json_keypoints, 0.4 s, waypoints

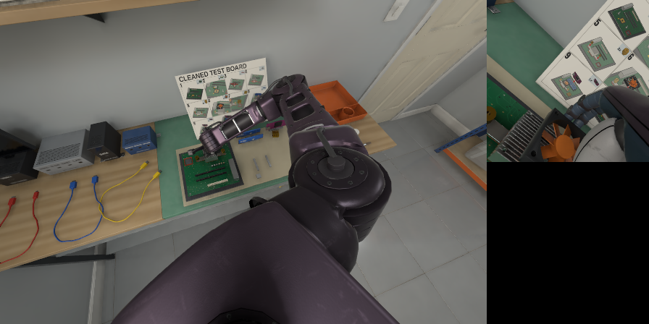R 482 -203 107, -1 0 -100, 90 -43 -1, 53, tips 13 7 105, 20 73 106, 6 73 105, -9 36 47, -18 35 43. Base. Head -42 62. Camera 100 -45 703, 35 -32 -88, -67 -74 0
{"arm": {"points": [483.4, -203.3, 227.1, 449.5, -187.7, 107.4, 515.4, -219.0, 106.9], "thumb": [13.0, 7.0, 104.6], "index": [20.3, 72.6, 105.6], "middle": [5.6, 72.6, 105.1], "ring": [-8.7, 35.6, 47.1], "little": [-18.3, 35.3, 42.7]}, "base": [0.0, 0.0, 0.000], "head": [-0.732, 1.077]}

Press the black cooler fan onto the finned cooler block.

{"arm": {"points": [494.3, -189.5, 213.1, 467.9, -177.4, 93.1, 521.3, -201.1, 93.1], "thumb": [13.6, 25.6, 102.4], "index": [18.9, 63.5, 105.3], "middle": [5.3, 62.5, 103.7], "ring": [-9.0, 35.9, 47.1], "little": [-18.0, 35.3, 42.7]}, "base": [0.1, 0.0, 0.000]}
